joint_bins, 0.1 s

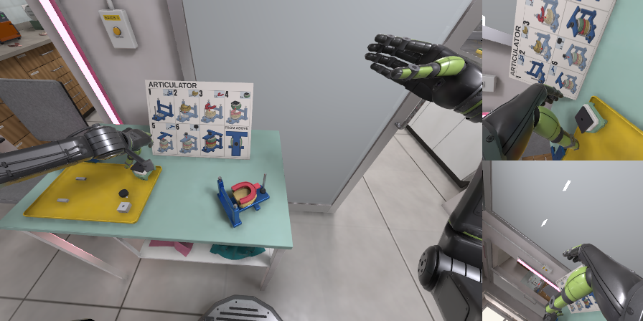R joints 36 33 16 114 90 -64 68, 473 -227 461, 10 99 10, 99 -11 12, 96, tips 15 -12 123, 21 106 124, 4 106 125, -13 107 122, -28 104 102. L joints 88 69 -101 109 37 -57 33, 537 391 117, 19 48 -86, -96 29 -5, 92, tips 15 7 124, 21 -100 126, 4 -101 125, -12 -101 122, -27 -97 106. Torso joints 450. Base. Camera 103 6 569, 69 5 -73, 7 -100 0

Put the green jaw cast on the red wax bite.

127 128 128 128 128 128 128 255 128 128 128 128 128 128 128 128 128 128 128 128 128 128 128 127 124 122 123 122 126 139 246 128 128 128 128 128 128 128 128 128 128 128 128 128 128 128 129 128 128 128
